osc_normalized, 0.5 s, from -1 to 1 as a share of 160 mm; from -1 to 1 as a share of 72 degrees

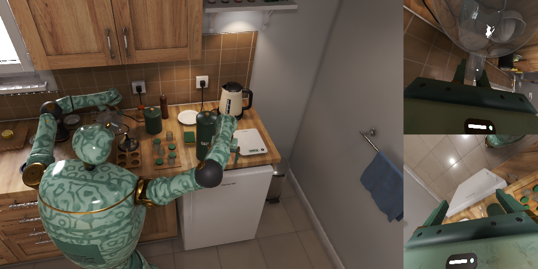R 321 -497 256, 0 0 -100, 0 100 0, 110. L 636 217 216, 41 56 -72, -82 57 -2, 22. Base. Camera -591 -523 1215, 74 10 -67, 16 -99 2

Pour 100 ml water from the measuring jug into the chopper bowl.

[0.000, 0.000, 0.000, 0.000, 0.000, 0.000, -1.00, -0.013, -0.017, 0.021, 0.015, -0.010, -0.001, 1.00, 0.000, 0.000, 0.000]
